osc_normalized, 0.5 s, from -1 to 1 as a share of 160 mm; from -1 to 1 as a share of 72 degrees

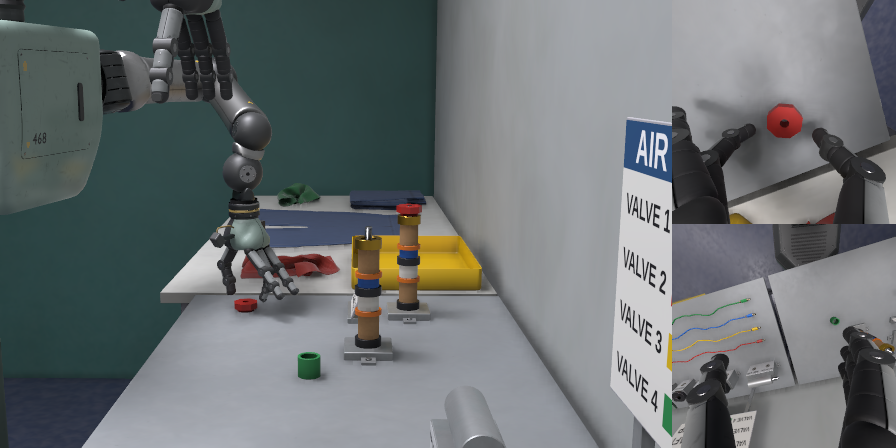R 433 -218 438, 0 0 -100, 0 100 0, 126, tips 0 -75 145, 23 74 147, 0 74 147, -23 74 147. L 315 343 40, 1 1 -100, -91 40 -1, 66, tips 0 43 145, 23 -103 129, 0 -41 147, -23 -101 131. Base. Camera 800 -1115 445, -20 96 -18, 98 21 0

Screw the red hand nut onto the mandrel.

[0.000, 0.000, 0.000, 0.000, 0.000, 0.000, -1.00, 0.000, 0.000, 0.000, 0.000, 0.000, 0.000, 0.000, 0.000, 0.000, 0.000, 0.000, 0.000, 0.001, -0.030, -0.116, 0.000, 0.000, -0.007, 0.24, 0.000, -0.039, 0.000, 0.000, 0.000, 0.000, 0.000, 0.041, 0.000, 0.000, 0.000, 0.000, 0.000, 0.000, 0.000]
